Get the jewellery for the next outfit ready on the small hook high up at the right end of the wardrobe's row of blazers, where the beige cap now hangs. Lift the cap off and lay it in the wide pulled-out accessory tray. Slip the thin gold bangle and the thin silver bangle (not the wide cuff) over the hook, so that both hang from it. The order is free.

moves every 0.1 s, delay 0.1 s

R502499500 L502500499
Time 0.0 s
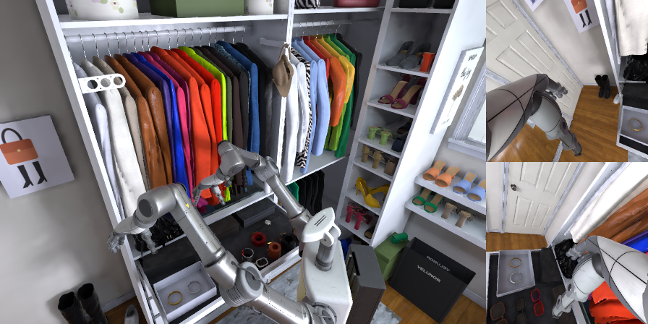C531 R463691479500600500401500516104t509490633i525612635m507613635r489613631e531684536 L415669397500600500599500485104t509510633i525388635m506387635r489387631e500679370

R501498500 L503499500
R501495500e498497499 L503495500e498497503
R502490499e498491499 L503490500e498492502
R502485499e498486500 L502485499e498487502
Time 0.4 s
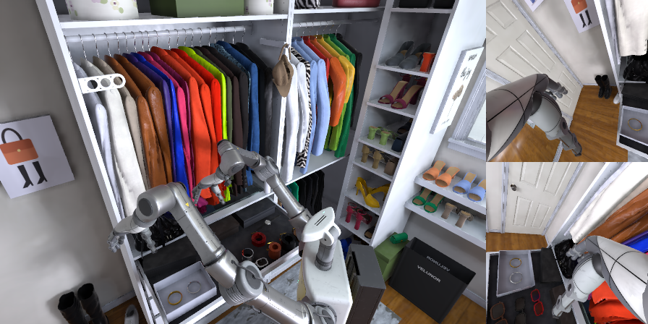C531 R463690479500600500401500516104t509490633i525612635m507613635r489613631e531683536 L415668397500600500599500485104t509510633i525388635m506387635r489387631e501678371

R502481499e498483500 L502482499e498483503
R501477500e498480499 L502478500e499479508
R501473500e498478497 L502474500e500477519
R502471500e498477496 L503471500e502477532
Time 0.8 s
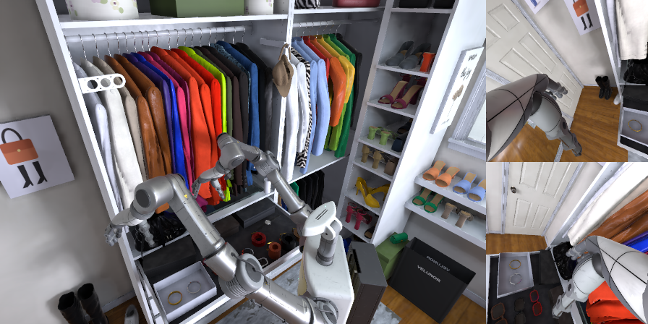C531 R463681479500600500401500516104t509490633i525612635m507613635r489613631e531676536 L415659397500600500599500484104t509510633i525388635m506387635r489387631e501670371

R502474500e498478498 L503475500e500479520
R502478500e498480499 L503479500e498480505
R501479499e498480500 L502480498e498481501
R501478498e498479499 L502479498e499480505
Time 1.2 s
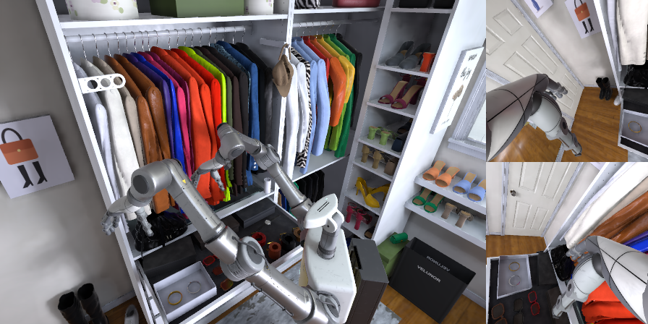C531 R463671479500600500401500516104t509490633i525612635m507613635r489613631e531666535 L415649398500600500599500484104t509510633i525388635m506387635r489387631e501660378

R501478499e498480500 L503480499e498480498
R502478500e498480499 L503479500e498481503
R502478500e498480500 L503479499e497481499
R502477500e498479499 L503479500e498480501
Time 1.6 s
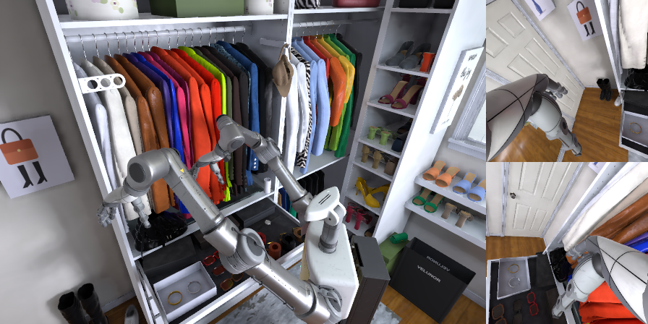C531 R463661479500600500401500516104t509490633i525612635m507613635r489613631e531655535 L415639398500600500599500485104t509510633i525388635m506387635r489387631e501649377

R501477500e498479499 L503478499e499480508
R501478499e498480499 L503479500e498480503
R502478500e497480499 L503479500e498480501
R502477500e498480499 L503479498e498480503
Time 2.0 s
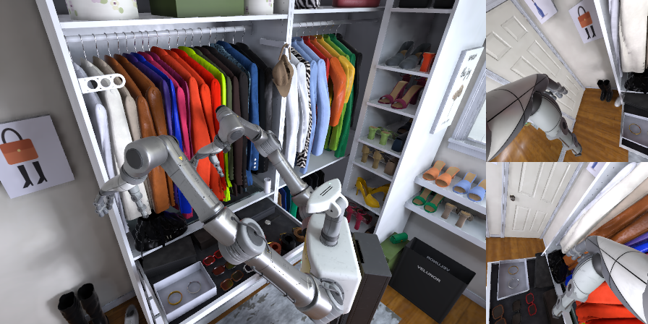C531 R463653479500600500401500516104t509490633i525612635m507613635r489613631e531648535 L415630398500600500599500485104t509510633i525388635m506387635r489387631e501642378

R502477499e498479499 L503478499e499480509
R501478499e498479499 L503479500e498480502
R501477500e498479499 L503478500e498480504
R502478500e498480500 L503480499e497480496
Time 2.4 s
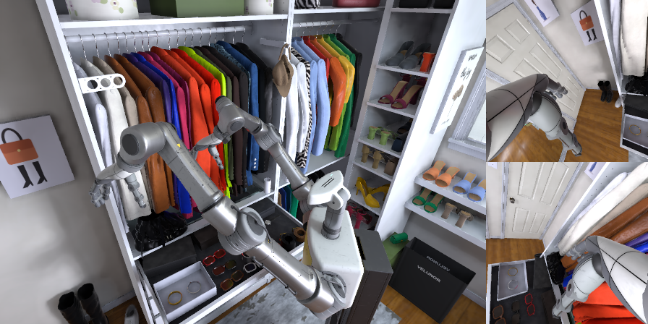C531 R463643479500600500401500516104t509490633i525612635m507613635r489613631e531638535 L415621398500600500599500484104t509510633i525388635m506387635r489387631e501633378

R502477499e498480499 L503479499e498480502
R502477499e498479499 L503479498e498480504
R502478499e498479499 L503479500e498480500
R502479500e497480500 L504480500e497481492
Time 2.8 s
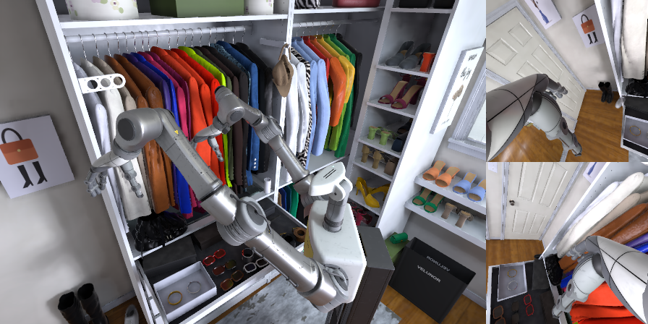C531 R463634479500600500401500516104t509490633i525612635m507613635r489613631e531629536 L415612397500600500599500485104t509510633i525388635m506387635r489387631e501623378

R501480499e497481500 L504482499e496482487
R501484499e497483501 L503486498e496484484
R502489499e498489501 L502490498e497489491
R502494499
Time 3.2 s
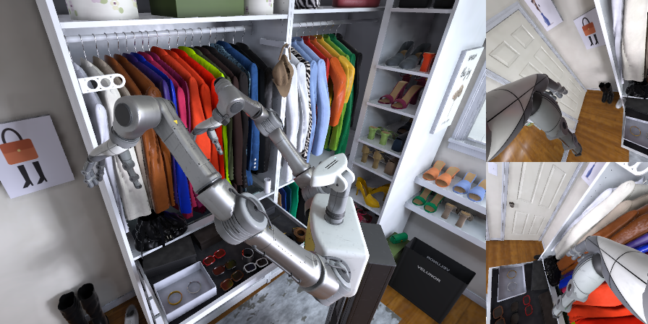C531 R463627479500600500401500516104t509490633i525612635m507613635r489613631e531621536 L415605397500600500599500485104t509510633i525388635m506387635r489387631e501615371

hold
hold
L504499501
L504499500
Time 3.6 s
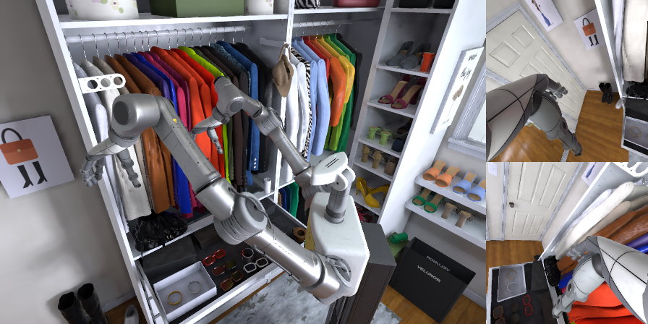C531 R463626479500600500401500516104t509490633i525612635m507613635r489613631e531619536 L415604397500600500599500485104t509510633i525388635m506387635r489387631e500614370

hold
Rt500498500i500503499m500501500
Rt499491496i500512494m500507496r500503499
R501499500t498481490i500521487m500512492r500512493
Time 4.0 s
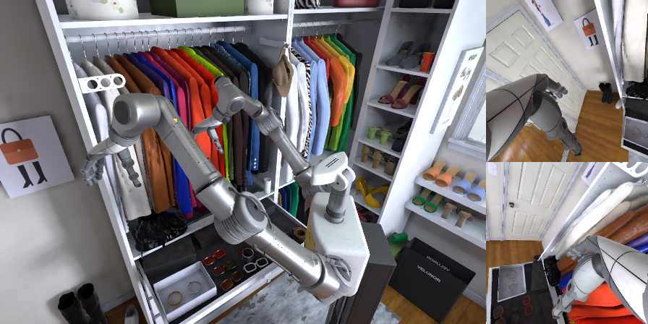C531 R463626479500600500401500516104t509489633i525614634m507613635r489613631e531619536 L415604397500600500599500485104t509510633i525388635m506387635r489387631e501614370

Rt497476485i500525481m500520485r500522485
Rt498480486i500520481m500519484r500524482
Rt499488490r500519483
Rm500511491r500510490
